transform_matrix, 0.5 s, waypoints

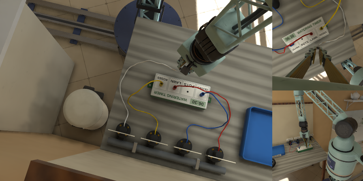R 227 -454 115, -8 8 -99, -81 58 11, 13. Base. Camera 114 -778 1036, -5 19 -98, 97 25 0
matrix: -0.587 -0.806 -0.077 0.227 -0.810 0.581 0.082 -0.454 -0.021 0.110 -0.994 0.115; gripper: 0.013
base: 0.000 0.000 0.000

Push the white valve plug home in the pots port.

matrix: -0.509 -0.849 -0.142 0.234 -0.854 0.519 -0.040 -0.462 0.108 0.101 -0.989 0.110; gripper: 0.000
